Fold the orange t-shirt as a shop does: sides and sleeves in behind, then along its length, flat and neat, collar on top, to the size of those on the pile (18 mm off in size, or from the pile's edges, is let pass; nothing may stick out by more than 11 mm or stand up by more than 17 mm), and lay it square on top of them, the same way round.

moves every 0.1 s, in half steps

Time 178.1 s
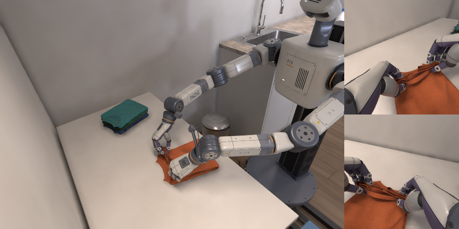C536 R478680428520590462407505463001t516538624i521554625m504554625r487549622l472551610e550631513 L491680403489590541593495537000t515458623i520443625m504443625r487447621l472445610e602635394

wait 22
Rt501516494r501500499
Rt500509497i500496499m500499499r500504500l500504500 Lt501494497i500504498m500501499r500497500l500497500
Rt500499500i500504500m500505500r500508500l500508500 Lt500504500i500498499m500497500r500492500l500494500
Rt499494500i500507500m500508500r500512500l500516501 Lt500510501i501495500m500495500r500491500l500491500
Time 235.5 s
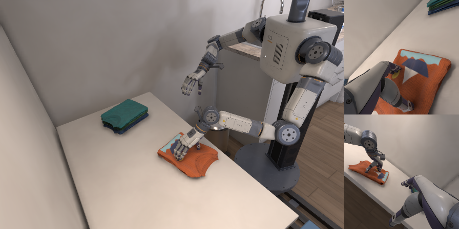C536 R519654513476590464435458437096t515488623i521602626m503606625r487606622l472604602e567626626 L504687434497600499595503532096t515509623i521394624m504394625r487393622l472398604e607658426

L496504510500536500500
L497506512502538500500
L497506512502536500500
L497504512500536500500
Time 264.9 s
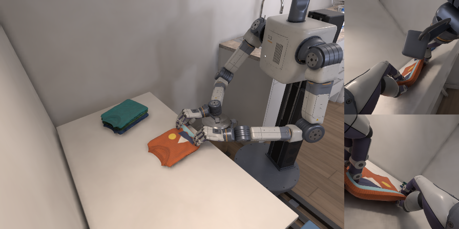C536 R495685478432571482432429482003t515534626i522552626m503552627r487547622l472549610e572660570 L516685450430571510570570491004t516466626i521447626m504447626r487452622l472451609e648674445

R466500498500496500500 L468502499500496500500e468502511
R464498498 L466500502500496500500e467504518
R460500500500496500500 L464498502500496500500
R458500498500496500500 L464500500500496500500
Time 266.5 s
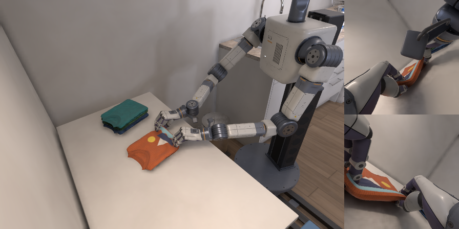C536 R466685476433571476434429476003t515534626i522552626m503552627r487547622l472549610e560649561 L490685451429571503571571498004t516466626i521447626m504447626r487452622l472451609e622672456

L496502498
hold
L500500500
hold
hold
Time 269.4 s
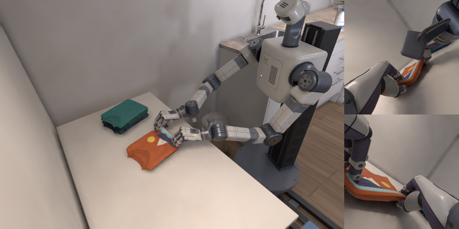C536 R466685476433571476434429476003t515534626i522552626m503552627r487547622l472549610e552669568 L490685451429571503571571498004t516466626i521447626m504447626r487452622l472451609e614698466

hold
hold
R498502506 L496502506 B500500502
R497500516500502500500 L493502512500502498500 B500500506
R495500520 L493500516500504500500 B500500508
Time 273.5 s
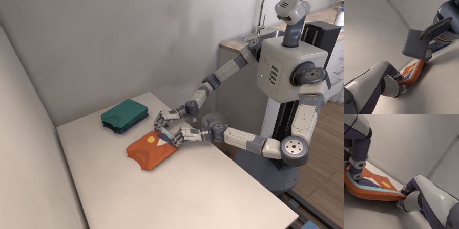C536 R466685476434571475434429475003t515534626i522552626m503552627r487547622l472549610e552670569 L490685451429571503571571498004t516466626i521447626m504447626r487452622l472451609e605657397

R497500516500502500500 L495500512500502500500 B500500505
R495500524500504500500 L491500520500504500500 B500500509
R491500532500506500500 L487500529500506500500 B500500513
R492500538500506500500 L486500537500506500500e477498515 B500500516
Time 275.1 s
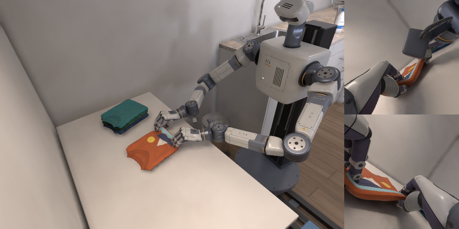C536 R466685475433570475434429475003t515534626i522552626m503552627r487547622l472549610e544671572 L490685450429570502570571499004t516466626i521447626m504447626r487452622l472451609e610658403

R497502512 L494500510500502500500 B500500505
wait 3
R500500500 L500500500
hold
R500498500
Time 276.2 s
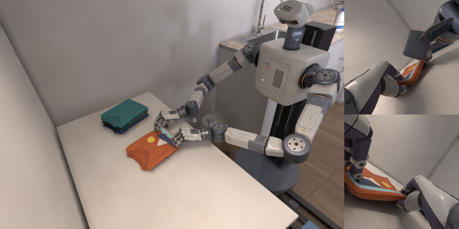C536 R466685475433570475434429476003t515534626i522552626m503552627r487547622l472549610e543673572 L490685450429570503570571499004t516466626i521447626m504447626r487452622l472451609e610660402

Re490522502 Le494510490
Re488524501 Le493512488
Re488526501 Le493512488
Re488526501 Le493514488
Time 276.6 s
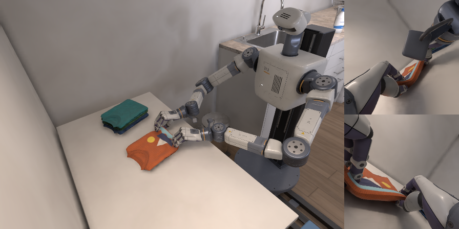C536 R466685475433570475434429476003t515534626i522552626m503552627r487547622l472549610e541679572 L490685450429570503570571499004t516466626i521447626m504447626r487452622l472451609e609662400

Re488524501 Le494512490
Re490524500 Le496512492
Re490522498 Le496512492
Re492520498 Le496510494
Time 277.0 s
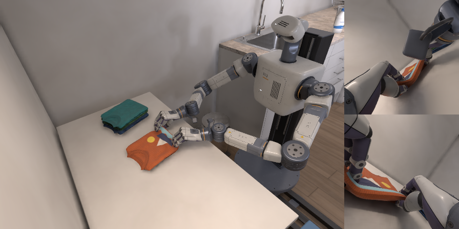C536 R466685475433570475434429476003t515534626i522552626m503552627r487547622l472549610e539683572 L490685450429570503570571499004t516466626i521447626m504447626r487452622l472451609e608665398

R500500500e492518498 L500502500e496510494
Re494514498 Le498508496
R500502500
hold
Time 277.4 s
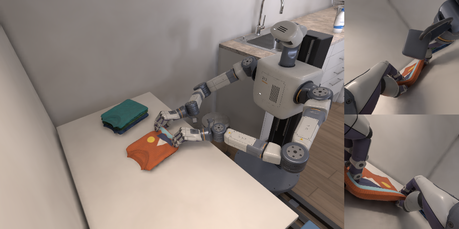C536 R466685475433570475434429476003t515534626i522552626m503552627r487547622l472549610e537686572 L490685450429570503570571499004t516466626i521447626m504447626r487452622l472451609e607667397

hold
hold
R496504500 L496502500
R492504502500500498500 L492500502498500498500
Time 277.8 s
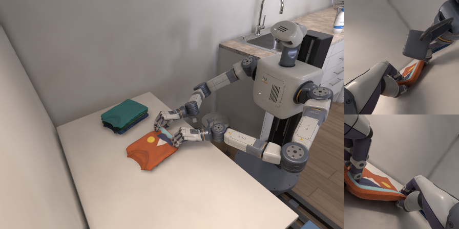C536 R466685475433570475434429476003t515534626i522552626m503552627r487547622l472549610e538686572 L489685450429570503570571499004t516466626i521447626m504447626r487452622l472451609e607667398

R486502505 L488500505
R480500507 L484500507500498500500
R474500507500498500500 L478500509
R470500505500496500500 L474500507500496500500
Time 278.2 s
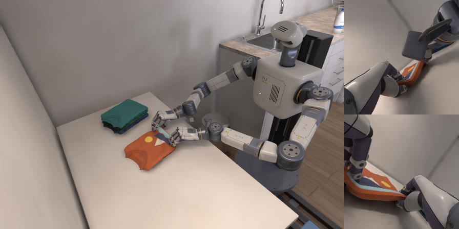C536 R462685476434571475434429475003t515534626i522552626m503552627r487547622l472549610e537685572 L486685452429571502571571499004t516466626i521447626m504447626r487452622l472451609e604666400

R466500506500496500500 L468500507
R464500506500496500500 L466500508500496500500
R462500506 L464500508500496500500
R458500504500496500500 L464500506500496500500
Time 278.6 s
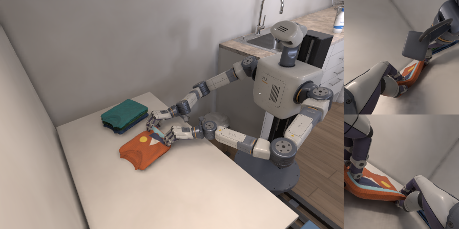C536 R454685477435571473434429473003t515534626i522552626m503552627r487547622l472549610e536683572 L479685453429571500571571501004t516466626i521447626m504447626r487452622l472451609e599666405

R458500498500496500500 L462500502500496500500
R458500496500496500500 L460498498500496500500
R460500492500496500500 L462500494500496500500e475490525
R459500490500496500500 L464500492500496500500
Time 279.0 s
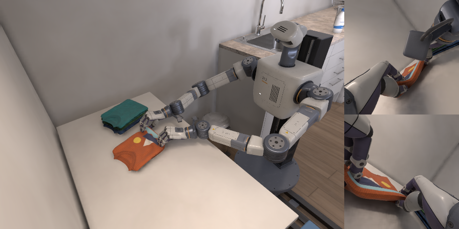C536 R446685476436571471435430471003t515534626i522552626m503552627r487547622l472549610e534681569 L471685452429571498571571503004t516466626i521447626m504447626r487452622l472451609e594665410

R459500486e489480474 L463500490
R461498484500498500500 L463498486500496500500
R463498482500496500500 L467498481
R467500479 L469500483
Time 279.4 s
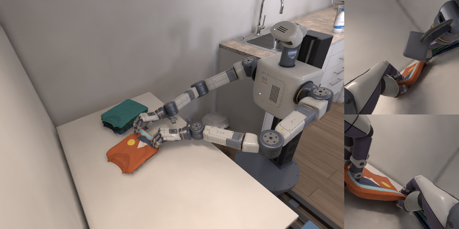C536 R438685472436571470436430470003t515534626i522552626m503552627r487547622l472549610e532677563 L463685449430571497571570504004t516466626i521447626m504447626r487452622l472451609e590664415

R469500479 L471502481498498500500
R471502479500498500500 L473502481498496500500
R473500481 L475500481
R477500481500498500500 L479500483
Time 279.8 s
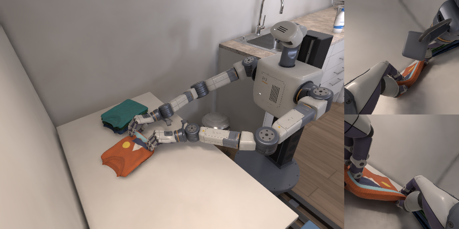C536 R432685468437571469436430469003t515534626i522552626m503552627r487547622l472549610e531674555 L458685446430571495571570505004t516466626i521447626m504447626r487452622l472451609e587663420

R481498483 L483500485
R485500487 L485500487500498500500
R490500490 L490500490
R492500494 L494500492
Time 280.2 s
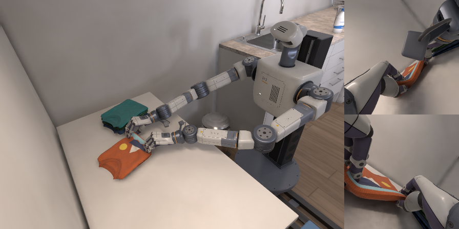C536 R429685465437571469436430469003t515534626i522552626m503552627r487547622l472549610e531672550 L455685443430571494571570506004t516466626i521447626m504447626r487452622l472451609e585662422

hold
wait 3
L500500500
R500498500
R498496498 L498496498500500502500
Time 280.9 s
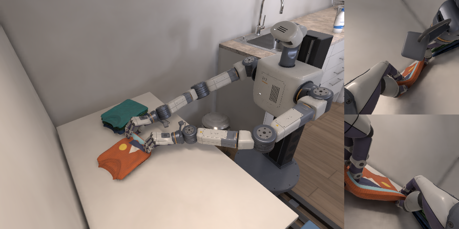C536 R429685465437571469436430469003t515534626i522552626m503552627r487547622l472549610e531671549 L455685443430571494571570506004t516466626i521447626m504447626r487452622l472451609e585662422

R498490496500498502500 L498492496500500504500
R496484494498498502500 L496486494500500506500
R494478494498500502500 L494480492500500506500e498494500
R492474492498500502500 L492474492500500508500e500492500
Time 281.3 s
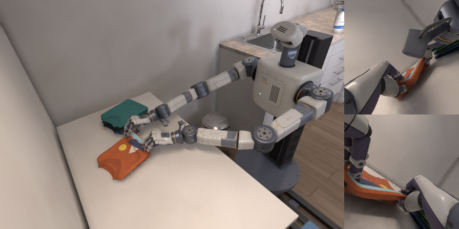C536 R428682464436570468437429469003t515534626i522552626m503552627r487547622l472549610e531670548 L454682442427568494568573506004t516466626i521447626m504447626r487452622l472451609e585663423

R490472492 L492472492498500508500
R490470492498500504500 L490472492498500510500
R488470493 L490470494498500510500
R488472497 L490474496500500510500
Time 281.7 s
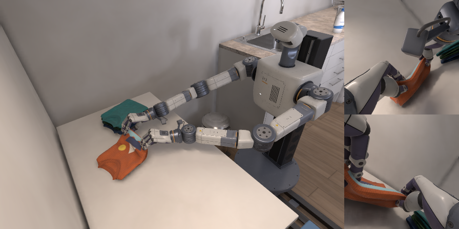C536 R426676463435568467439427470003t515534626i522552626m503552627r487547622l472549610e530666545 L452676440423564494563577505004t516466626i521447626m504447626r487452622l472451609e584662424

R486474501500500502500 L488474499500498508500
R488476503 L488478503500498508500
R486480505498500502500 L486480507498500508500
R486482509 L488484507498500506500
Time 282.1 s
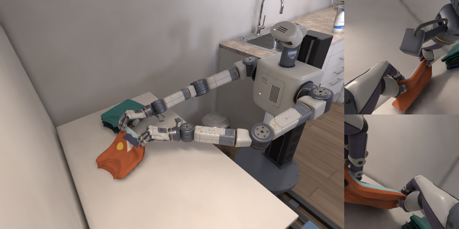C536 R423671463434567467440426470003t515534626i522552626m503552627r487547622l472549610e530662543 L449671441419559493559581505003t515466626i521447626m504447626r487452622l472451609e583663427

R489484513 L489486513500500506500
R489486517 L491486516
R491490520 L491490520500500504500
R491492522 L491490520498502504500
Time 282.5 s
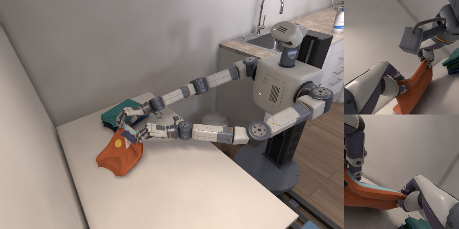C536 R421668466434567467440426470003t515534626i522552626m503552627r487547622l472549610e529660544 L447668444418556493556583505003t515466626i521447626m504447626r487452622l472451609e581663432

R493492524500502500500 L493496524e493492516
R493494528500504500500 L493496526500502502500e493486514
R495496530 L495496528500502502500e493486512
R495498532500504500500 L495498530500504500500e493490514
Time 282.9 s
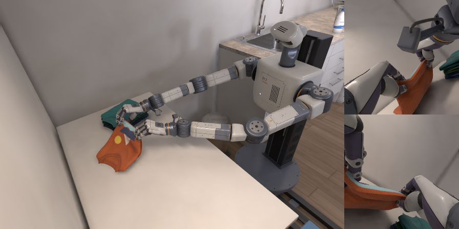C536 R419667471433567468439426471003t515534626i522552626m503552627r487547622l472549610e528660548 L445667449417555495555584504003t516466626i521447626m504447626r487452622l472451609e580661435

R497500530 L495498530e495486512
R497502530500504500500e497504530 L497500528500504500500e495488512
R499502530500504500500e497504530 L497502528500504500500e497492512
R499502528e499504526 L497502526500504498500e496492510
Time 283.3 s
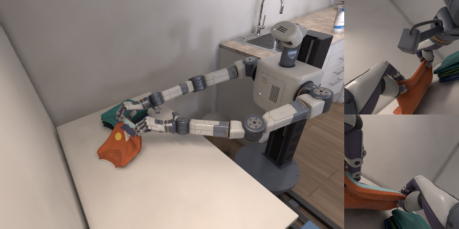C536 R419667478432567470439426473003t515534626i522552626m503552627r487547622l472549610e528661554 L445667455417555497555583502003t516466626i521447626m504447626r487452622l472451609e578659438

R499504524500502500500e499506522 L499502524500504498500e496492508
R499502522500504500500 L499500520e496492508
R501502516 L501502516e498492504
R501500512 L501502512500502500500e498492502
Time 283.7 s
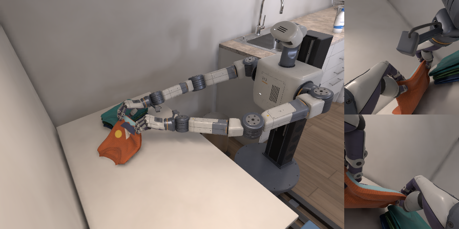C536 R419667482432567471438426474003t515534626i522552626m503552627r487547622l472549610e528663558 L444667459417556498556583501003t516466626i521447626m504447626r487452622l472451609e578657439

hold
R500500502
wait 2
L500500502
hold
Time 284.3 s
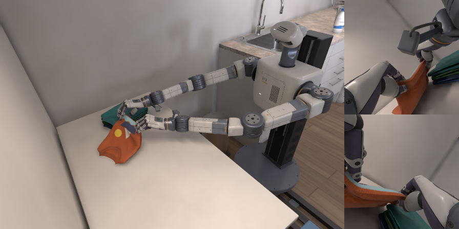C536 R419667483432567471438426474003t515534626i522552626m503552627r487547622l472549610e528663559 L444668460417556499556583501003t516466626i521447626m504447626r487452622l472451609e577657439

hold
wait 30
R500500500502500502500 L500498500
R500498500506498504500
R498496500510494508500 L498498500
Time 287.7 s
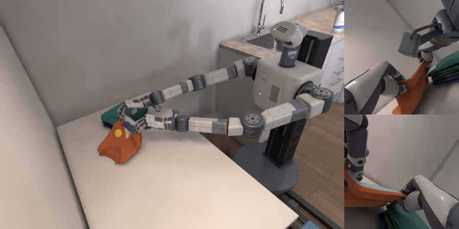C536 R419667483431567472440425472003t515534626i522552626m503552627r487547622l472549610e527663559 L444668460417556499556583501003t516466626i521447626m504447626r487452622l472451609e577657440

R498492502514490509500 L498498502
R498492504519490511500 L498498504
R498490506521488513500 L498498504
R496492506521488515500 L496498506
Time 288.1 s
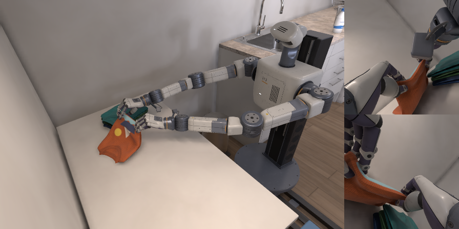C536 R418666484427564475449425457003t516534626i522552626m503552627r487547622l472549610e527660561 L444667461417556499556583501003t516466626i521447626m504447626r487452622l472451609e577657441

R496490508521488515500 L496496508
R496492510521488513500 L497496512
R497492516519490511500 L497498514500502500500
R497494518515492511500 L497500518
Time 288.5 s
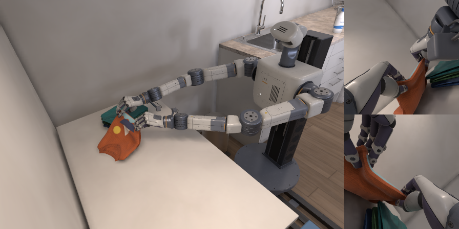C536 R417664486423560478460428444003t516534626i522552626m503552627r487547622l472549610e526655564 L443667464417556500556583500003t516466626i521447626m504447626r487452622l472451609e576656443

R499496520512494509500 L497500518500502500500
R499498522510496506500 L497498522500502500500
R499496524506496504500 L499498524500502500500
R499500526 L499500526500502500500
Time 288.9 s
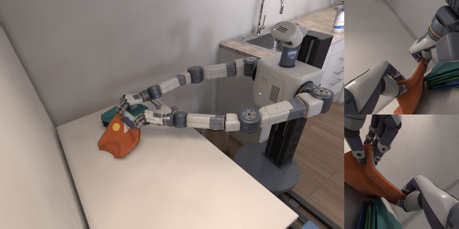C536 R417663491421558479465430438003t516534626i522552626m503552627r487547622l472549610e526653568 L443666468417556501556583500003t516466626i521447627m504447626r487452622l472451609e576656447

R497500526500500502500 L497500524500504500500
R497502524 L497502524
R499502524 L499500520500502500500
R501502520498502498500 L501500520500502500500
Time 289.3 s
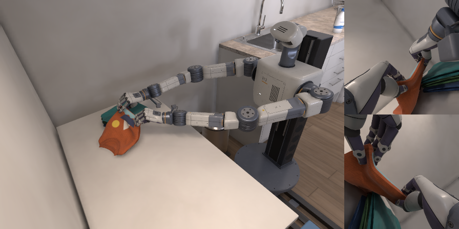C536 R417663496421557479465429439003t516534626i522552626m503552627r487547622l472549610e526654573 L442667473417556503556583499003t516466626i521447626m504447626r487452622l472451609e575656451

R499502518 L499500516
R499502512498502498500 L499500512
R498500508 L498500508
R500500504 L500498504500502500500
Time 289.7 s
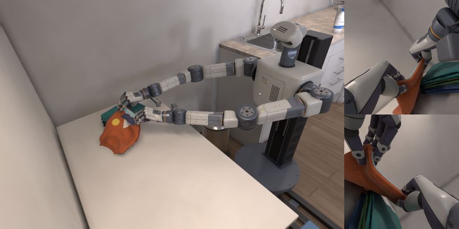C536 R416664498421558479464429440003t516534626i522552626m503552627r487547622l472549610e527654575 L442667476417556503556583498003t516466626i521447626m504447626r487452622l472451609e575656453

hold
hold
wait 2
R500500498 L500500498
R500500492 L502500492500498500500 B500500498
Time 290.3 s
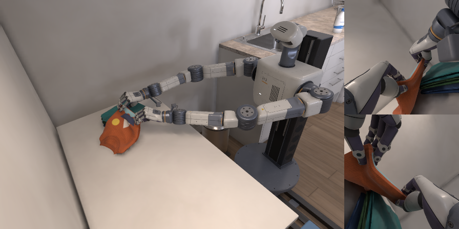C536 R416664498421558479464429440003t516534626i522552626m503552627r487547622l472549610e527654575 L442666475417556504556583498003t516466626i521447626m504447626r487452622l472451609e575656453

R501500480500498500500 L505500482 B500500495
R503500468500496500500 L507502472500496500500 B500500491
R504500458500494500500 L508500460500494500500 B500500487
R506500448500494500500 L510500453500494500500e508496452 B500500483
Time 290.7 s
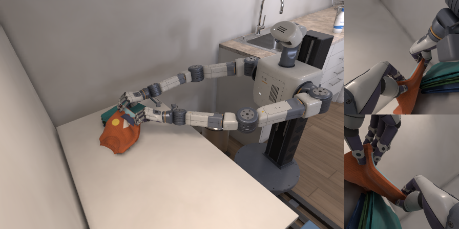C536 R416664498421558479464429440003t516534626i522552626m503552627r487547622l472549610e527654573 L442667475417556503556583498003t516466626i521447626m504447626r487452622l472451609e574657449

R507500440500492500500 L511500445500492500500 B500500481
R507500432500492500500 L513500439500492500500 B500500480
R507500430500492500500 L515500437500492500500 B500500479
R507500428500490500500 L515500435500490500500 B500500478
